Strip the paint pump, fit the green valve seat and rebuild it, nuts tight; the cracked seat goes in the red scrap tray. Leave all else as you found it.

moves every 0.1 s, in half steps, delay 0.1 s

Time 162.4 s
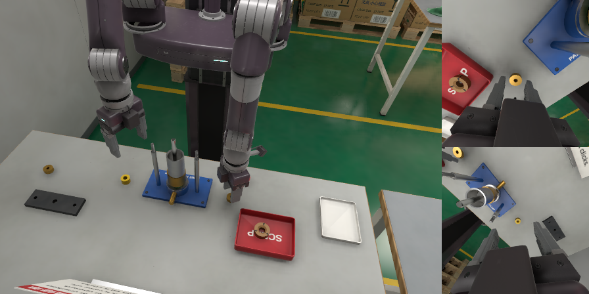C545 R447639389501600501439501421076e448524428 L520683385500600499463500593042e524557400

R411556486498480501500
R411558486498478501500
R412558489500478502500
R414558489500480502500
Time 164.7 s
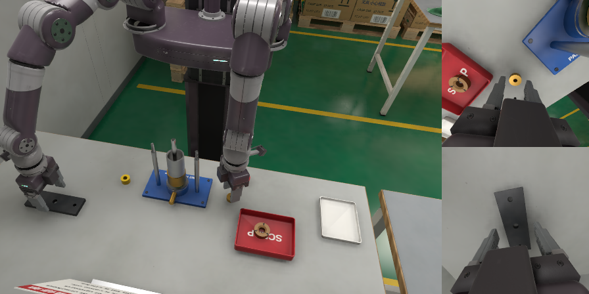C545 R389685380500600500481500402076e411573418 L520683385500600499463500593042e524557400

hold
R502512500500498500500
R504526501
R504528501
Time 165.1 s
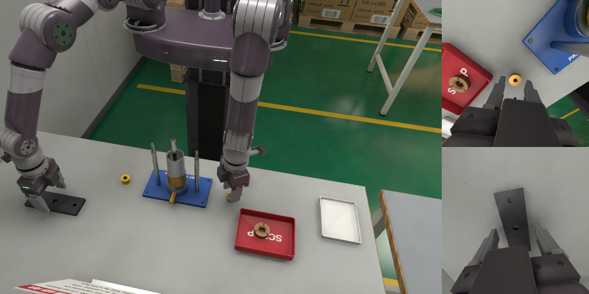C545 R389688380500600500482500402076e411576417 L520683385500600499463500593042e524557400

R502522500
R501512502
R501502502
hold
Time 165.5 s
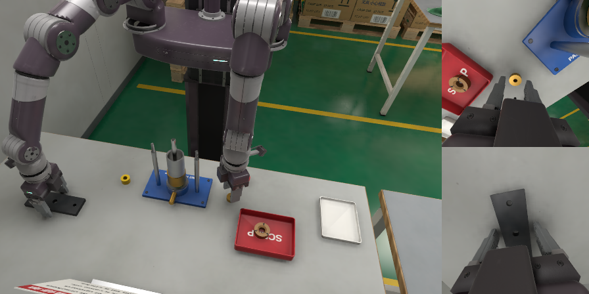C545 R389691380500600500482500402076e411579418 L520683385500600499463500593042e524557400

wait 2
R501498502500500500460
R501498502500500498460
R501498502500500500460
R502494500500500500490
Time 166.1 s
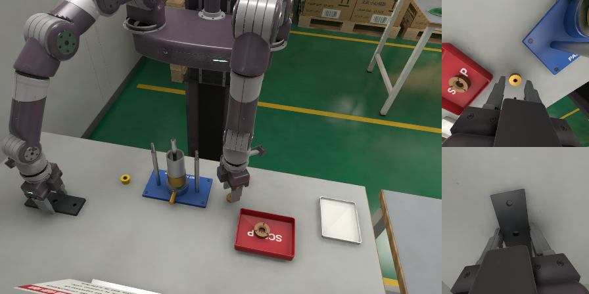C545 R389691380500600500482500402055e411580418 L520683385500600499463500593042e524557400

R504482501500500500490
R510464500500500500490
R534444502
R559426502
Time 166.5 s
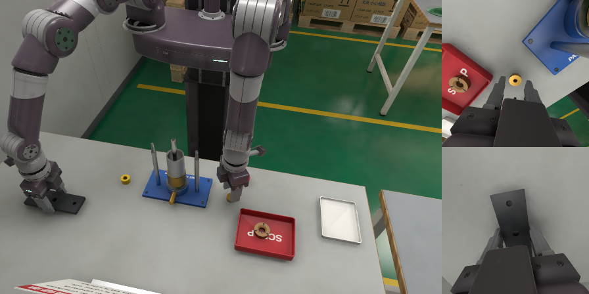C545 R390688380500600500482500402056e412576417 L520683385500600500463500593042e524557400

R577422505 L503500503500500500500
R585424505
R588426503
R588428503
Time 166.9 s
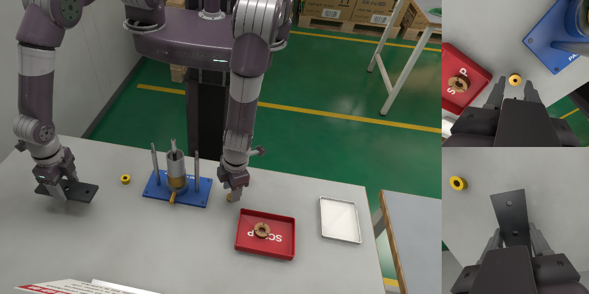C545 R407671380500600500482500402056e424554416 L520683385500600500463500593042e524557400

R588428503
R590430504
R592430502
R590432502
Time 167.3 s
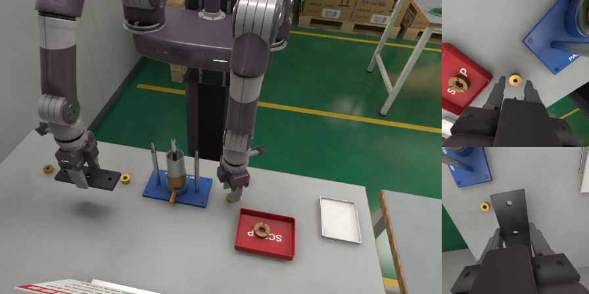C545 R424658380500600500481500402056e433542418 L520683385500600500463500593042e524557400

R590432504500502500500
R592432504
R592432502
R592434502
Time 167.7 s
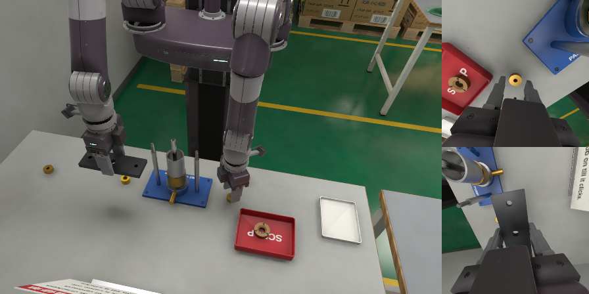C545 R443644380499600500481500402056e446531422 L520683385500600500463500593042e524557400

R594436505
R594438505
R590446504
R580460503
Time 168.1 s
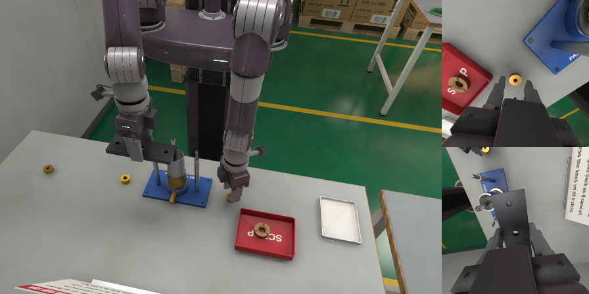C545 R463631380499600500481500402056e457523428 L521683385500600500463500593042e524557400

R555486501
R529512501
R510522502
R502520500
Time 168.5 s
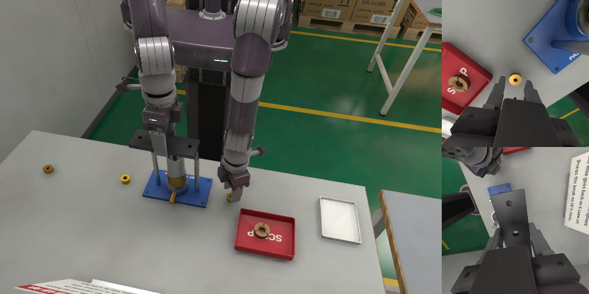C545 R475629380500600500481500402056e464523429 L521683385500600500463500593042e524557400

R500510502
hold
hold
hold
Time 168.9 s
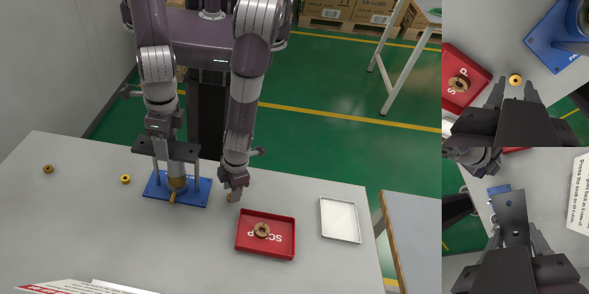C545 R475632380500600500481500402056e464524428 L521683385500600500463500593042e524557400

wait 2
R500498502
R498498501
R497498503
hold
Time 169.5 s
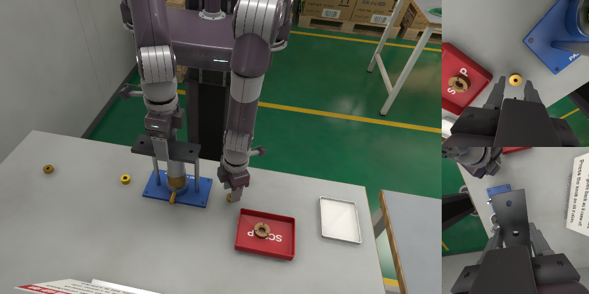C545 R475632380500600500481500402056e464524428 L521683385500600500463500593042e524557400

hold
hold
R501498513 L500506502
R504500524 L499516504
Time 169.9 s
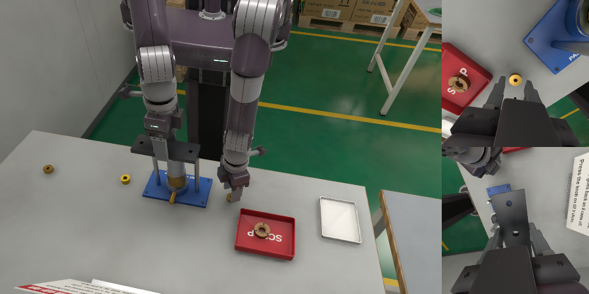C545 R475632381500600500481500402056e464524428 L521684385500600500463500593042e524558400

R505500536 L501524504
R505500545 L501528504
R507500547 L500524502
R507504545 L500516502
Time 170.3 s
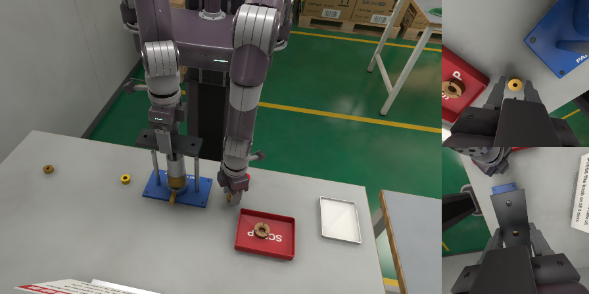C545 R477633389500600500481500402056e465521432 L521689385500600500463500593042e523563399

R506508532 L500506502500500500500
R503512521
R501514513
R501512506
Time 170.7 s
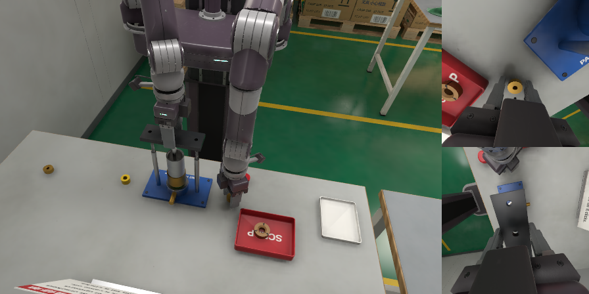C545 R478636394500600500481500402056e466521433 L521690385500600500463500593042e523564399

R500506502
hold
hold
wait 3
R500506502
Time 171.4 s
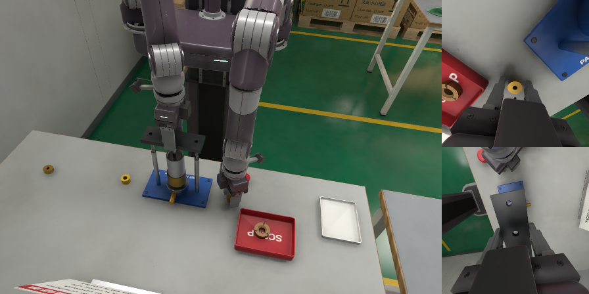C545 R478637394500600500481500402056e466522432 L521690385500600500463500593042e523564399

R500516502
R500522502
R500524502
R500520502
